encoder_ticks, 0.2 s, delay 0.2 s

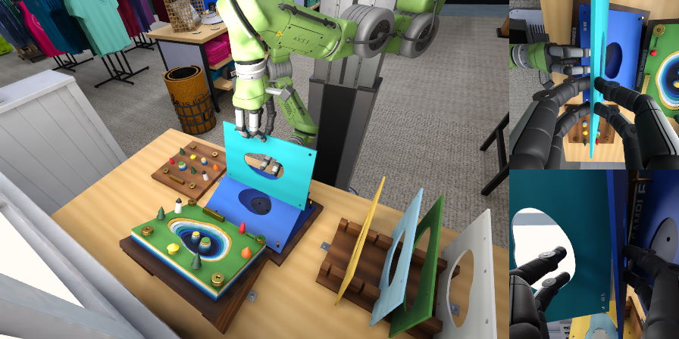R joints -48 -4 -17 97 62 57 93, 500 -12 126, 100 1 0, 0 -2 -100, 67, tips 18 -41 146, 18 42 146, -18 44 146, -18 -41 147. L joints -28 7 84 22 118 150 -33, 506 -33 283, 0 0 -100, 100 0 0, 0, tips 18 5 145, 18 -8 146, -18 -8 146, -18 5 145. Torso joints 827. Base. Camera 873 235 622, -55 -44 -71, -54 83 -10
1507,2002,1854,3152,2752,2695,3106,67,18,-41,146,18,42,146,-18,44,146,-18,-41,147,1724,2131,3007,2297,3393,3754,1670,0,18,5,145,18,-8,146,-18,-8,146,-18,5,145,827,0,0,2048

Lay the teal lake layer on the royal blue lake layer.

1544,2068,1843,3025,2565,2735,3258,65,18,-40,146,18,41,146,-18,30,146,-18,-40,147,1725,2133,3006,2296,3393,3754,1670,0,18,-23,126,18,37,108,-18,34,112,-18,-34,116,827,0,0,2048
